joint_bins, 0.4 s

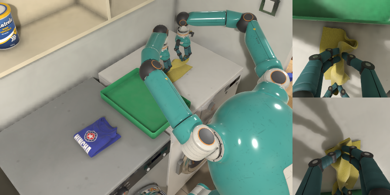R joints 136 62 -101 78 113 -87 -144, 595 -211 47, -5 -4 -100, -99 -9 5, 0, tips 0 -9 144, 12 9 146, -12 9 145. L joints 140 28 -100 57 -57 82 59, 587 -57 49, -3 -8 -100, 100 9 -4, 2, tips 0 10 144, 12 -10 146, -12 -8 145. Torso joints 337. Base. Camera -213 726 1003, 53 -44 -72, -65 -76 -1

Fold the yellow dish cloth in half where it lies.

125 130 128 134 127 130 131 0 128 128 128 128 128 128 128 128 128 125 127 128 130 129 128 129 0 128 128 128 128 128 128 128 128 128 128 128 128 128
